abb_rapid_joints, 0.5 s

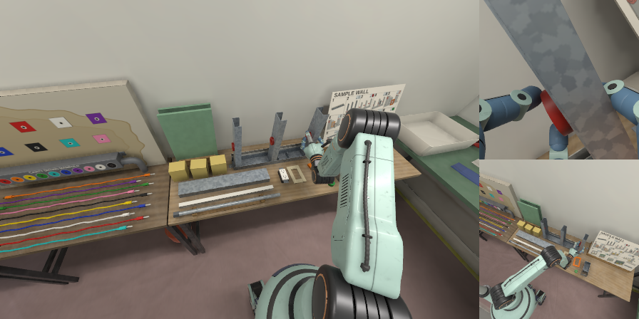R joints 31 61 104 -18 -80 156, 623 -301 152, 97 -23 0, -11 -49 -86, 39, tips 0 -25 147, 28 17 146, -22 12 147. Torso joints 311. Base. Head -12 50. Camera 45 194 759, 63 -13 -77, -21 -98 0
MoveAbsJ [30.9,60.7,103.7,-17.7,-80.3,155.7], vmax, fine, tool0;
g_MoveTo 39.0;
Set_thumb [0.0,-25.1,146.7];
Set_index [28.2,16.6,146.4];
Set_middle [-21.6,11.9,146.7];
Set_torso [310.6];
Set_base [0.0,0.0,0.0];
Set_head [-11.9,50.1];

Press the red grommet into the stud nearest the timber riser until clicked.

MoveAbsJ [30.9,60.6,103.9,-17.7,-80.4,155.6], vmax, fine, tool0;
g_MoveTo 11.4;
Set_thumb [0.0,7.5,125.9];
Set_index [-16.1,-9.1,115.6];
Set_middle [17.1,-9.4,114.1];
